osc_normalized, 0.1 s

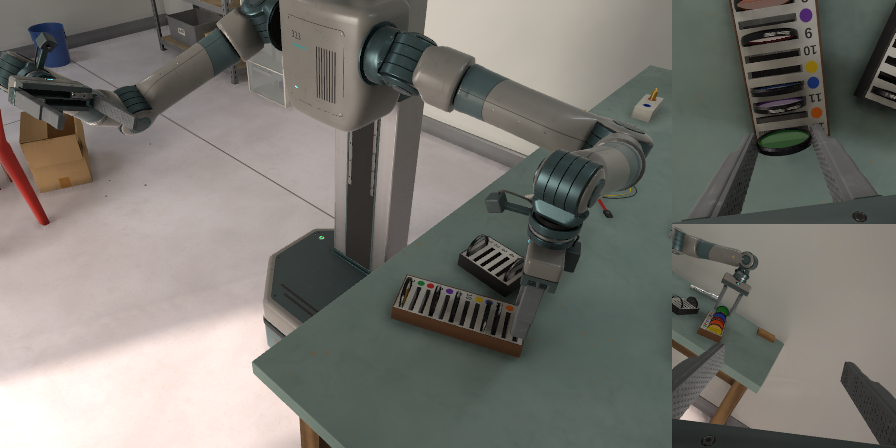R 656 11 281, -13 99 -7, 91 14 40, 128. L 329 692 62, 0 0 -100, -93 -37 0, 59. Camera 949 868 691, -57 -55 -62, -70 72 1

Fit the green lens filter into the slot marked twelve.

[0.000, 0.000, 0.000, 0.000, 0.000, 0.000, -1.00, 0.002, 0.002, -0.015, 0.000, 0.000, 0.000, 0.23]
